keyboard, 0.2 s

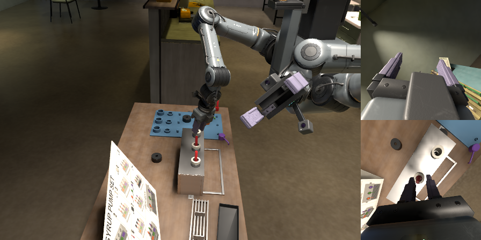R 102 743 1122, -17 97 19, 75 0 67, 29. L 168 258 476, -52 -22 -82, -58 80 16, 94. Base. Camera 1748, 2 53 85, 100 -3 0

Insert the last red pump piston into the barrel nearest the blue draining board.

R> d9 r1 w31 l1
